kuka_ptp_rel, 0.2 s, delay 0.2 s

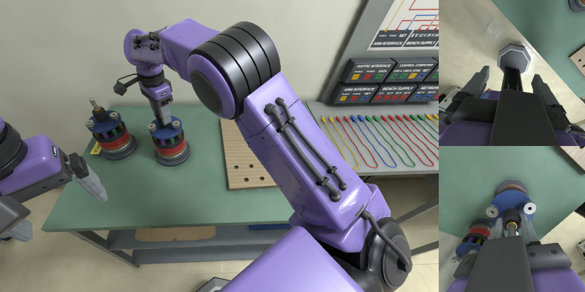R joints 135 -12 -4 63 38 -85 107, 618 -165 188, 0 1 -100, -98 -18 0, 37. L joints 147 36 71 114 103 108 -145, 349 85 306, 0 0 -100, 0 -100 0, 94. Torso joints 678. Base. Head -34 49. Camera 115 -44 591, 55 -37 -75, -57 -83 0

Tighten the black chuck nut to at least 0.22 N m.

R: PTP_REL {A1 -0.03, A2 -0.01, A3 -0.01, A4 -0.06, A5 0.01, A6 -0.05, A7 0.06}
R: GRIP(52.3)
